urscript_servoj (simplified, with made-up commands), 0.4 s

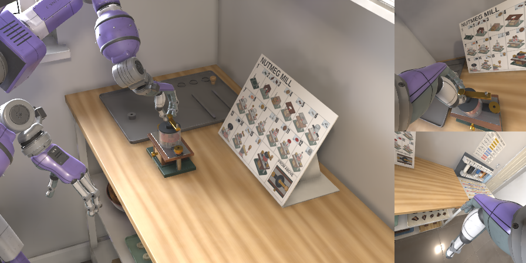R joints 96 51 -57 130 -121 100 -114, 458 -154 263, 0 0 -100, 100 0 0, 96, tips 15 -12 123, 21 106 124, 4 106 125, -13 107 122. L joints -18 129 14 122 63 -73 147, 445 399 161, 16 4 -99, -21 -98 -7, 11, tips 15 -34 123, 23 -62 125, 6 -59 125, -10 -43 56. Torso joints 465. Base. Camera 1096 -1062 1120, -30 79 -54, 93 36 0
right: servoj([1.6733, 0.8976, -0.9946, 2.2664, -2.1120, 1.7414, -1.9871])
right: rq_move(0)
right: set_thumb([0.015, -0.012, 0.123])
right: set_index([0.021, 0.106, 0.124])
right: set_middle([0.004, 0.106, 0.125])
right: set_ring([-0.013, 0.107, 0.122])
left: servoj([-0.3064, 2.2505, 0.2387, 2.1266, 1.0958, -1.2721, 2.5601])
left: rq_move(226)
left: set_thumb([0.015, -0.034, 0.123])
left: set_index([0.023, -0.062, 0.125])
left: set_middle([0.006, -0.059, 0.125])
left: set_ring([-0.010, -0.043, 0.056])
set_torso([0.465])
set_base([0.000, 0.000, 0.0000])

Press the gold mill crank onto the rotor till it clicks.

left: servoj([-0.2798, 2.2482, 0.2378, 2.1298, 1.1133, -1.2806, 2.5398])
left: rq_move(255)
left: set_thumb([0.017, -0.051, 0.117])
left: set_index([0.021, -0.050, 0.121])
left: set_middle([0.006, -0.053, 0.122])
set_base([0.000, 0.000, 0.0003])
